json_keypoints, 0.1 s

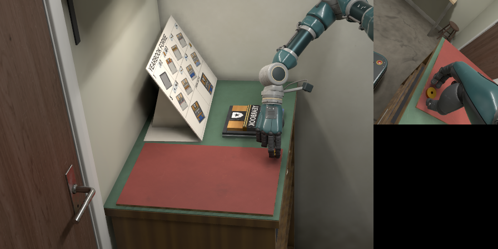R 390 -200 32, 0 0 -100, 17 99 0, 31, tips 15 23 125, 23 70 126, 6 68 126, -10 40 66, -21 39 60. Base. Camera 476 1349 1096, 9 -85 -52, -99 -6 -9
{"arm": {"points": [389.9, -200.2, 151.7, 386.0, -225.3, 31.7, 394.5, -174.7, 31.8], "thumb": [15.3, 22.7, 124.9], "index": [23.3, 69.9, 125.5], "middle": [6.3, 68.3, 125.8], "ring": [-9.7, 40.4, 65.7], "little": [-21.1, 38.8, 59.5]}, "base": [0.0, 0.0, 0.000]}

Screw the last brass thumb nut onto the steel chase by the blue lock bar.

{"arm": {"points": [389.2, -199.7, 143.2, 386.5, -220.0, 23.2, 393.3, -179.6, 23.2], "thumb": [15.3, 28.8, 124.9], "index": [23.3, 64.9, 125.5], "middle": [6.3, 62.3, 125.8], "ring": [-9.8, 40.6, 65.6], "little": [-20.9, 38.8, 59.7]}}
